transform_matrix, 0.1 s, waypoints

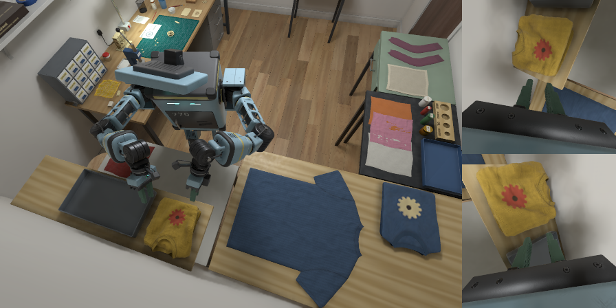R 602 -61 505, 57 0 -82, 79 -27 55, 30. L 587 132 517, 49 -24 -84, -84 12 -52, 26. Base. Camera 834 357 1382, -45 -10 -89, -8 99 -7
right matrix: 0.219 0.789 0.573 0.602 0.964 -0.267 -0.001 -0.061 0.152 0.553 -0.819 0.505; gripper: 0.030
left matrix: -0.229 -0.843 0.488 0.587 -0.963 0.123 -0.240 0.132 0.142 -0.524 -0.840 0.517; gripper: 0.026
base: 0.000 0.000 0.000

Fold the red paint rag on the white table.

right matrix: 0.223 0.814 0.537 0.552 0.963 -0.268 0.006 -0.065 0.148 0.516 -0.844 0.515; gripper: 0.037
left matrix: -0.232 -0.838 0.494 0.587 -0.962 0.124 -0.241 0.132 0.141 -0.531 -0.835 0.517
